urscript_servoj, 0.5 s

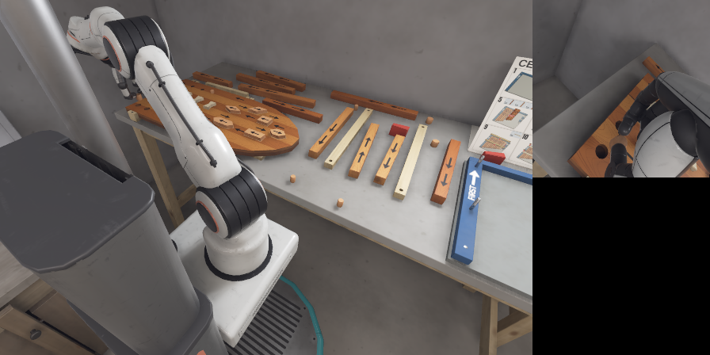R joints -76 42 61 -57 74 54, 343 714 931, 0 0 -100, 97 25 0, 5, tips 24 46 155, 26 82 156, 9 62 91, -14 58 82, -30 58 74. Torso joints 421. Base. Camera -196 -256 1409, 60 41 -69, 55 -83 -1
servoj([-1.3324, 0.7366, 1.0589, -0.9970, 1.2869, 0.9495])
rq_move(245)
set_thumb([0.024, 0.046, 0.155])
set_index([0.026, 0.082, 0.156])
set_middle([0.009, 0.062, 0.091])
set_ring([-0.014, 0.058, 0.082])
set_little([-0.030, 0.058, 0.074])
set_torso([0.421])
set_base([0.000, 0.000, 0.0000])

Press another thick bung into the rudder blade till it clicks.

servoj([-1.3490, 0.7564, 1.0553, -1.0035, 1.2832, 0.9759])
rq_move(255)
set_thumb([0.024, 0.050, 0.153])
set_index([0.026, 0.078, 0.155])
set_middle([0.009, 0.063, 0.090])
set_ring([-0.014, 0.061, 0.080])
set_base([0.000, 0.000, -0.0002])
